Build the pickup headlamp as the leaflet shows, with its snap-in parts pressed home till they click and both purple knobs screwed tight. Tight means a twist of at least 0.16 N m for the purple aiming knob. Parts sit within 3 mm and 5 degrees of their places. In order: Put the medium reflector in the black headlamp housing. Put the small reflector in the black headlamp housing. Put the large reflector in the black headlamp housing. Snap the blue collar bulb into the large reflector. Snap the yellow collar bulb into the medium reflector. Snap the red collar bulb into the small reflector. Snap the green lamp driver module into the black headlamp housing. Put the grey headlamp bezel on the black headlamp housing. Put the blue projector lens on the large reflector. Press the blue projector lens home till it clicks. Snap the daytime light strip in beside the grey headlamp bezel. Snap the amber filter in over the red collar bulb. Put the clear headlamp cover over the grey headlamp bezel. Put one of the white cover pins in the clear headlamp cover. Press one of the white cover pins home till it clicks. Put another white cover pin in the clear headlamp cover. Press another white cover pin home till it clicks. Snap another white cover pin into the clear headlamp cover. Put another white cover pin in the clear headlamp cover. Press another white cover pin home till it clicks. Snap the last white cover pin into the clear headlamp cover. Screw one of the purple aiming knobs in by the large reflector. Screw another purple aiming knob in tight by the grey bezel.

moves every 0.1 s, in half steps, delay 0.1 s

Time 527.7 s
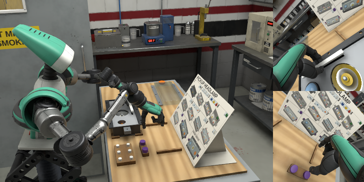C524 R518665513500600500599500516046t515505625i515589626m506544575r490540566l479539560e447642441 L488676593509600501402509485009t515466624i523442625m507442625r490457556l478458551e427659664

L500508500
L500504500
L500502500
hold
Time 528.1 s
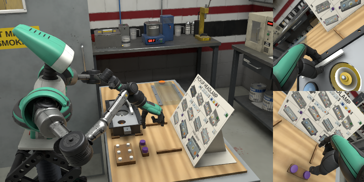C524 R518665513500600500599500516046t515505625i515589626m506544575r490540566l479539560e447642441 L488678593509600501401509486009t515466624i523442625m507442625r490457556l478458551e427659665

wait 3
L500500500
L500502500502498500500
L500504500
L498504500
